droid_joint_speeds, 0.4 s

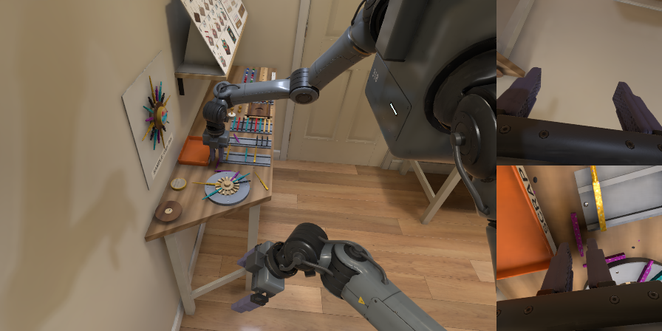R joints 23 24 -9 58 -69 -62 -21, 492 -358 39, 0 0 -100, -100 7 0, 22. L joints -18 46 -44 130 31 -63 31, 330 210 156, 56 0 -83, 0 100 0, 94. Torso joints 669. Base. Camera 305 520 794, 5 -74 -67, -100 -9 3

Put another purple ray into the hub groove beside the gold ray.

[0.02, -0.01, -0.14, -0.15, 0.28, 0.12, -0.19, 0.77, 0.00, 0.00, 0.00, 0.00, 0.00, 0.00, 0.00, 0.00, 0.000, 0.000, 0.000, 0.000]
